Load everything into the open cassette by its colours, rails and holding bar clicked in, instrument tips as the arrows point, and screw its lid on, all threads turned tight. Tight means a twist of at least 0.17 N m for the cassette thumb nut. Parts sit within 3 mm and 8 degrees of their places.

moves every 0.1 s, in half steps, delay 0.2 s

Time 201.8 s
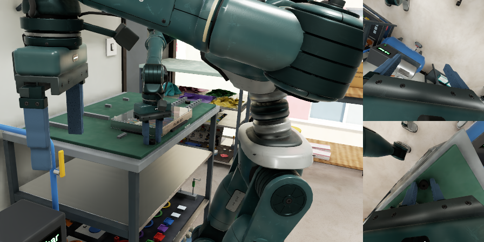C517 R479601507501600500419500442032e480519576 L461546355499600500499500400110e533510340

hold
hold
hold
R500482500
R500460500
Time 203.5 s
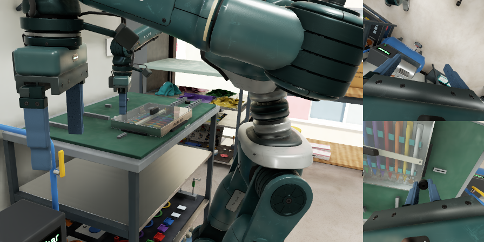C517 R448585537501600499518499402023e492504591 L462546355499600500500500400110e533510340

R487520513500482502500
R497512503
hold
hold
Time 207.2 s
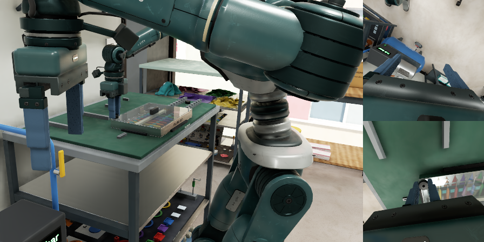C517 R443592542500600500552500585022e492510591 L462546355499600500499500400110e533510340

R502502500500614500500
R502502500500614500500
R502502500500614500500
R502502500500606498500e500502500
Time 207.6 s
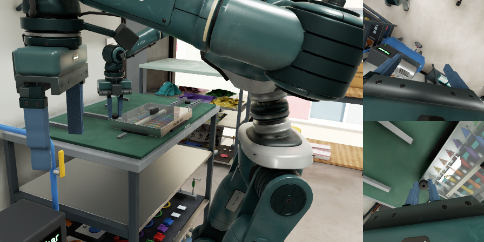C517 R443592542500600500599500517022e493511591 L462546355499600500499500400110e533510340

R500502500500568498500
R500502500500526500500
hold
hold
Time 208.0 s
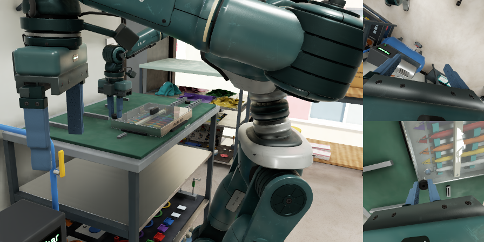C517 R443592542500600500590500456022e493511591 L462546355499600500499500400110e533510340

R500502500500500500510
R500502500500500500509
hold
hold
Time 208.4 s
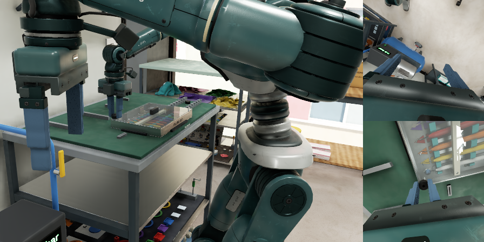C517 R443592542501600500589500455028e493511591 L462546355499600500499500400110e533510340

R498498498500490500500
R498498498500450500500
R500498498500406500500
R500500500500384500500e498494498
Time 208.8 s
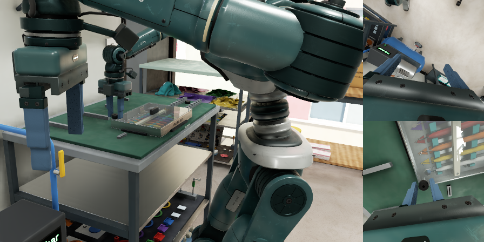C517 R443592542501600500595499470031e493511591 L461546355499600500499500400110e533510340

R500500500500380500500
R498500500498380500500
R500500500500380500500
R500500500500380500500e498492498
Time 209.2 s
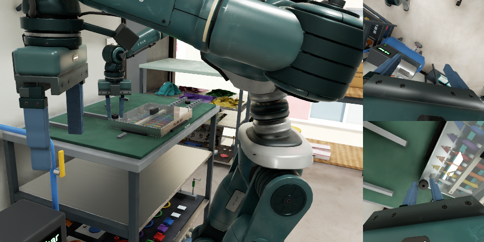C517 R443592542500600500590500544031e492511591 L461546355499600500499500400110e533510340

R500500500500380500500 Le498504500
R500500500500380500500
R500500500500380500500
R500500498500380500500
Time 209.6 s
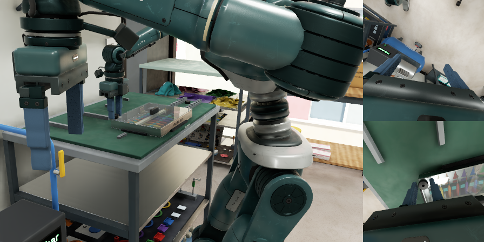C517 R443592542500600500523500597031e492510591 L461546355499600500499500400110e533510340

R500500500500380500500e498494498
R500500500500380500500
R500500498500380500500
R502500498500380500500
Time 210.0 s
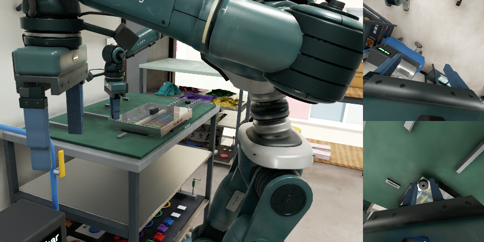C517 R443592542500600500438500579031e492509591 L461546355499600500499500400110e533510340

R500500500500380500500e498492498
R500500502500380500500
R500500500500380498500
R502500500500380498500
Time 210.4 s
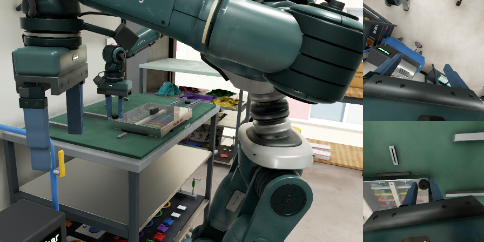C517 R443592542500600500400500501031e492508591 L462546355499600500500500400110e533510340

R500500500498384500500
R500500500498406500500
R500500500500430500489e498494498
R500500500502462500500
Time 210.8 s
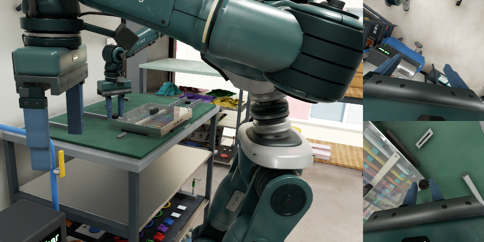C517 R443592542501600499439500421031e492508591 L462546355499600500499500400110e533510340

R500500500500486500500
hold
R500500500500508500500
R500500500500548500497
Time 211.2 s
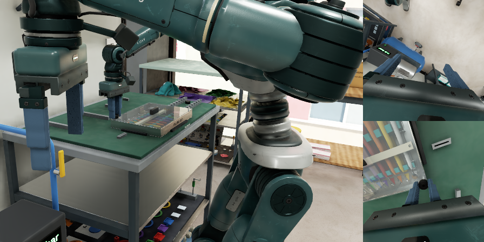C517 R443592542501600499454500411023e491508590 L461546355499600500499500400110e533510340

R500500500500590500500
R500500500500612500500e500500500
R500500500500614500500
R500500500500614500500
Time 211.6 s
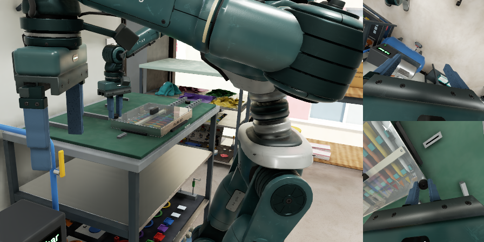C517 R443592542500600499414500449023e492508591 L461546355499600500500500400110e533510340

R500500500500614500500
R500500500500616500500e498500498
R500502500500616500500
R500502500500614500500
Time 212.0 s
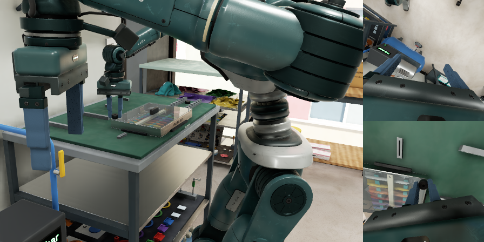C517 R443592542500600499402500521023e492509591 L461546355499600500499500400110e533510340

R500502502500614500500
R500502502500614500500e500500500
R500500502500616500500
R500500502500616498500
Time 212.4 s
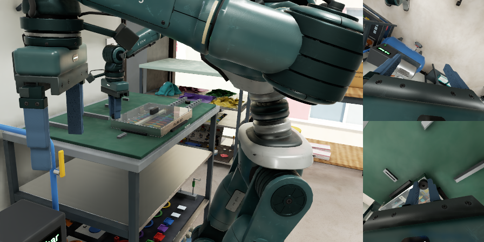C517 R443592542500600500451500587023e492509591 L461546355499600500500500400110e533510340

R500502502500614498500
R500502502500614500500e500500500
R500502502500614500500
R500502502500616500500
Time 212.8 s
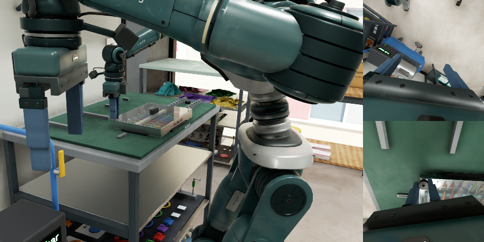C517 R443592542500600500533500594023e492510591 L462546355499600500499500400110e533510340

R500500502500616500500
R500500502502614500500e500502500
R500500502502614498500
R500500502500614498500
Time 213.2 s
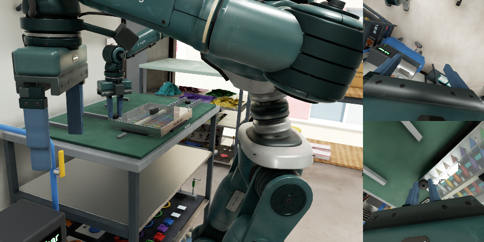C517 R443592542500600500593500537023e493511591 L461546355499600500499500400110e533510340

R500500502500608500500e500500500
R500500502500568500500
hold
hold
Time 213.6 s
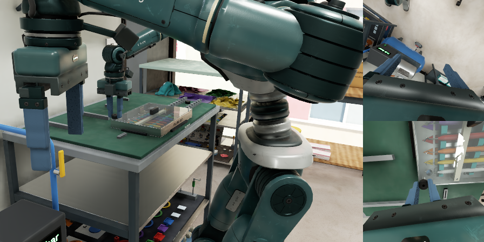C517 R443592542501600500592499460023e493511591 L461546355499600500500500400110e533510340

hold
R500500500500500500508
hold
R500500500
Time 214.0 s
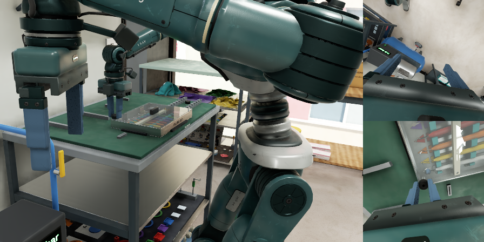C517 R443592542501600500590499456028e493511591 L461546355499600500499500400110e533510340

hold
R500500500500472500500
R500500500500426500500
R500500500500392500500
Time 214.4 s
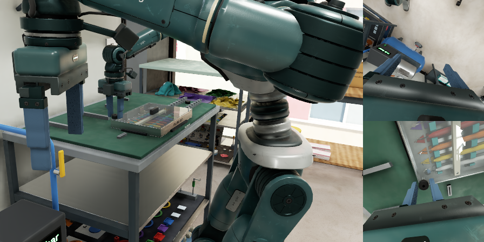C517 R443592542501600499591499458031e493511591 L461546355499600500499500400110e533510340

R498500498500382500500e495492497
R498500498500380500500
R500500500500380502500
R502500500500380500500
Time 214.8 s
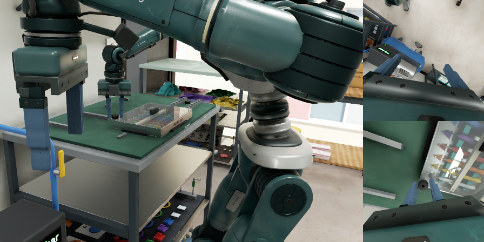C517 R443592542501600500594499534031e492510591 L461546355499600500499500400110e533511340

R500500500500380500500
R498500500500380500500e498492498
R500500500500380500500
R500498498500380500500
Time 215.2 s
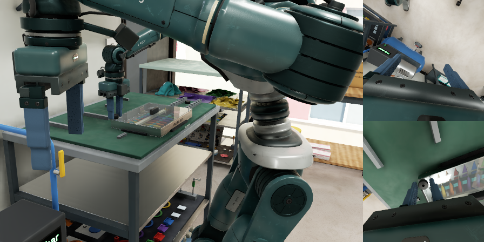C517 R443592542500600500533500594031e492510591 L461546355499600500500500400110e533510340

R502500498498380500500
R500500500498380500500e498494498
R500502500500380500500
R500500500500380500500
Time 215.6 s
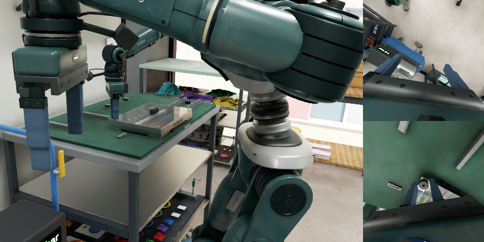C517 R443592542500600500447501585031e492509591 L461546355499600500499500400110e533510340

R500500500500380500500
R500500500500380500500
R500500500500380500500e498494498
R500500500500380500500
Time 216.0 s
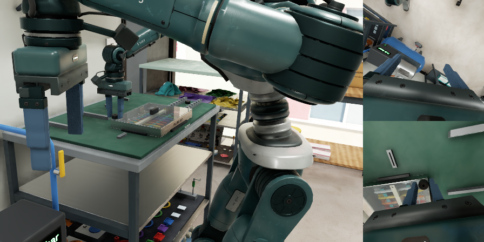C517 R443592542500600500401500513031e492509591 L461546355499600500499500400110e533510340

R500500500500382500500
R500500500500394500500
R500500500500416500500
R500500500500446500489e498494498
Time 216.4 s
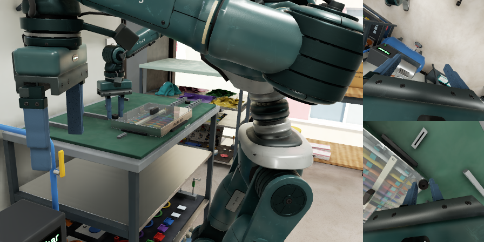C517 R443592542500600500427500432031e492508590 L461546355499600500499500400110e533510340

R500500500500476500500
hold
hold
R500500500500526500500
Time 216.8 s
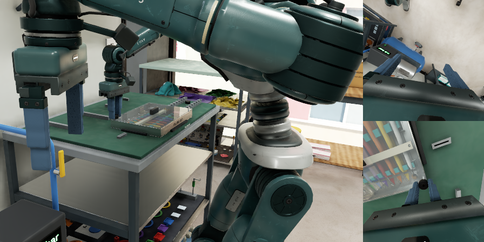C517 R443592542500600500453500412023e491508590 L461546355499600500499500400110e533510340

R500500500500572500500
R500500500500604500500
R500500500500612500500e500500500
R500500500500614500500
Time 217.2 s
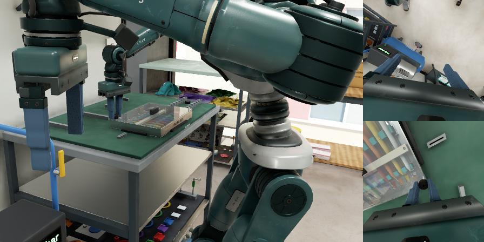C517 R443592542500600500426500433023e492508591 L461546355499600500499500400110e533510340

R500500500500614500500
R500500500500614500500
R500500500500614500500e500502500
R500500500500614500500
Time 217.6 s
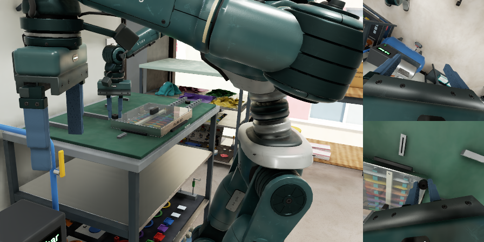C517 R443592542500600500401500510023e492509591 L462546355499600500499500400110e533510340

R500500500500616500500
R500500500500616500500e500500500
R500500500500616500500
R500500500500614500500
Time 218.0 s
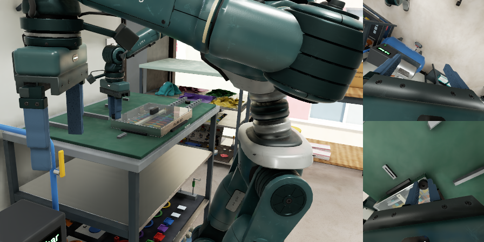C517 R443592542500600500442500582023e492509591 L461546355499600500499500400110e533510340

R500500502500614500500e500502500
R500500502500614500500
R500500502500616500500
R500500502500616500500
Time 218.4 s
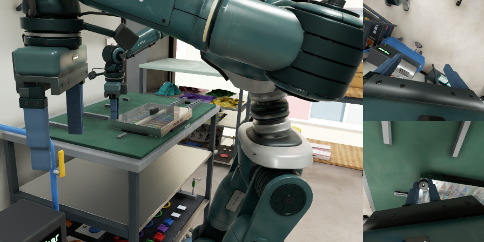C517 R443592542500600500523500597023e492510591 L461546355499600500499500400110e533510340

R500500502500616500500e500500500
R500500502500614500500
R500500502500614500500
R500500502500614500500
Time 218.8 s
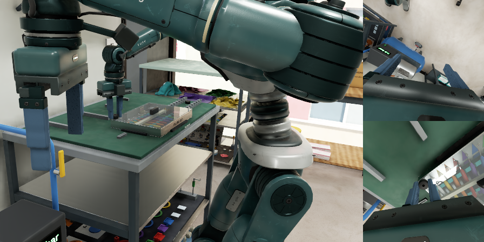C517 R443592542500600500589500546023e492511591 L461546355499600500500500400110e533510340

R500500502500614500500e500500500
R500500502500590500500
R500500502500544498500
hold
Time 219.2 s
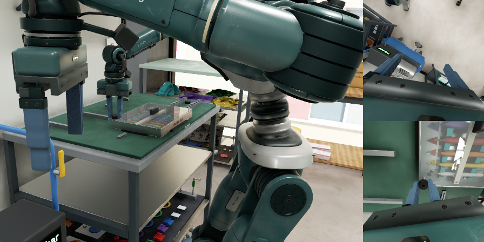C517 R443592542500600500594500466023e493511591 L462546355499600500500500400110e533510340

R500500502502502500500
hold
hold
R500500502500498500500
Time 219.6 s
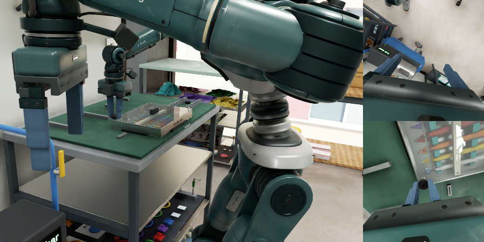C517 R443592542501600500590499455023e493511591 L461546355499600500499500400110e533510340

hold
hold
R500500502500498500510
R500500502500498500508
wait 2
R500500498500474500500
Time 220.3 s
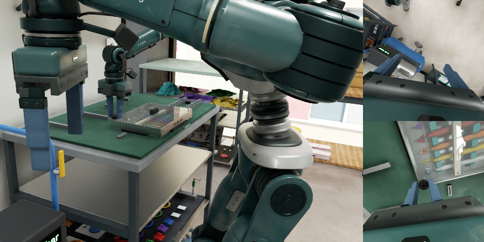C517 R443592542500600500590499456031e493511591 L461546355499600500499500400110e533510340

R500500498500426500500
R500500500500392500500
R500500500500382500500e498494498
R500500500500380500500
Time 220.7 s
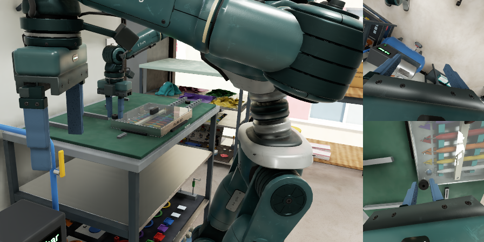C517 R443592542501600500600499490031e493512591 L461546355499600500499500400110e533510340

R500498498500380500500
R500500500500380500500e498496498
R500500500500380500500
R500500500500380500500
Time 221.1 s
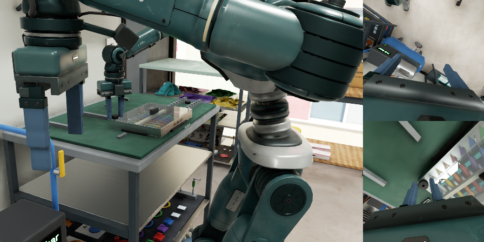C517 R443592542501600500571499571031e492510591 L461546355499600500499500400110e533510340

R500500498498380500500e498494498
R500500500498380500500
R500500500500380500500
R500500500500380500500
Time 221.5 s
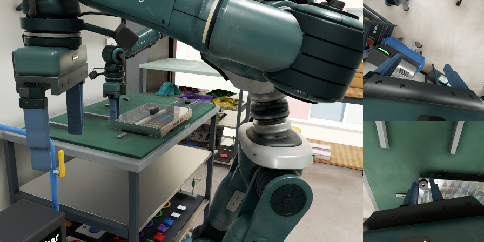C517 R443592542501600500489500599031e492509591 L461546355499600500499500400110e533510340

R500500498500380500500e498494498
R500500500500380500500
R500500500500380500500
R500500500500382500500
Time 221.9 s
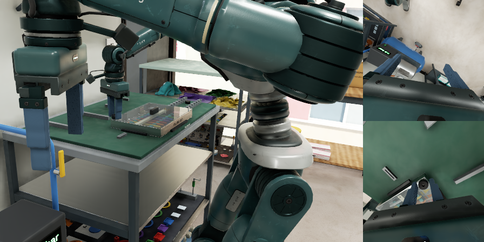C517 R443592542500600500416500554031e492509590 L461546355499600500499500400110e533510340

R500500500498382500500e500496500
R502500500498380500500
R500500500500380500500
R500500500500392500500
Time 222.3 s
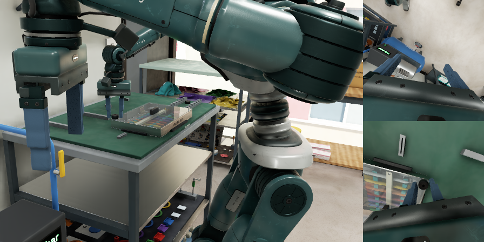C517 R443592542500600499409500459031e492508591 L462546355499600500500500400110e533510340

R500500500500416500500e498496498
R500500502500446500469
R500500500500476500500
R500500500
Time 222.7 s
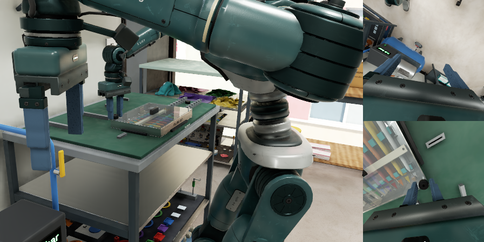C517 R443592542500600499448500414031e492508591 L461546355499600500499500400110e533510340

hold
hold
hold
R500500500500526500500
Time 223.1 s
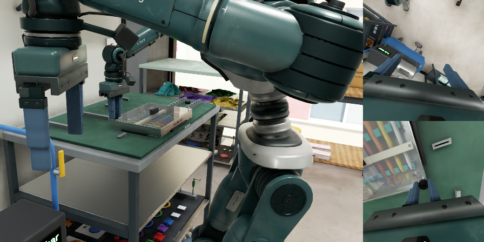C517 R443592542500600499453500412022e492508590 L461546355499600500500500400110e533510340

R500500500500570500500
R500500500500600500500e498498498
R500500500500610500500
R500500500500614500500
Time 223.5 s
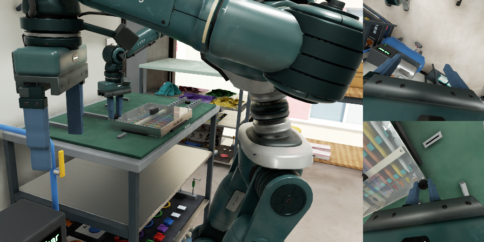C517 R443592542500600499420500440022e492508591 L461546355499600500499500400110e533510340

R500500500500614500500
R500500500500612500500
R500500500500612500500e498496498
R500500500500614500500
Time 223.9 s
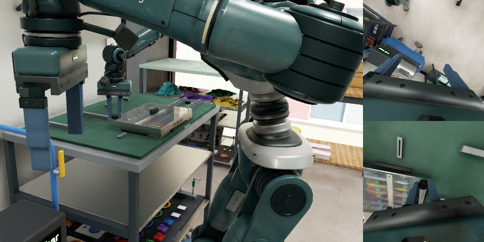C517 R443592542500600500404500529022e492509591 L461546355499600500499500400110e533510340

R500500500500614500500
R500500500500612500500
R500500500500612500500
R500500502500614500500e500500500
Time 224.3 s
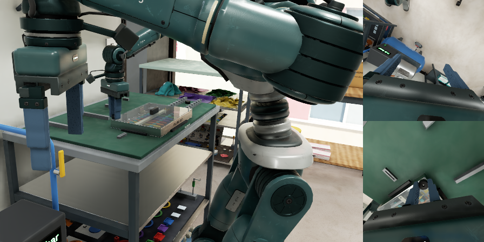C517 R443592542500600500448500586022e492509591 L461546355499600500499500400110e533510340

R500500502500614500500
R500500502500614500500
R500500502500612500500
R500500502500612500500e500500500
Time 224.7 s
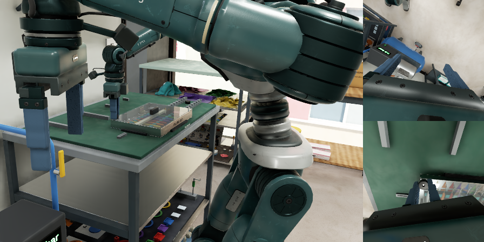C517 R443592542500600500539500592022e492510591 L461546355499600500499500400110e533510340

R500500502500612500500
R500500502500614500500
R500500502500614500500
R500500502500588500500e500500500
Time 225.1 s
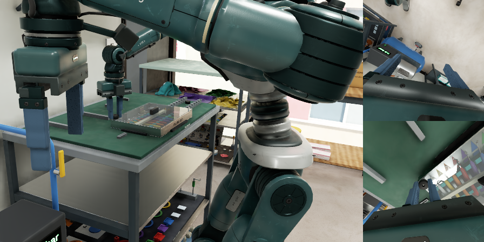C517 R443592542500600500591500542022e492511591 L461546355499600500499500400110e533510340

R500500502500544500500
hold
hold
R500500502500504500510
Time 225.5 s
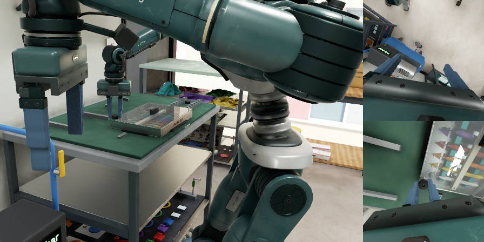C517 R443592542500600500600500505022e492511591 L461546355499600500499500400110e533510340

R500500502500502500509
hold
hold
hold
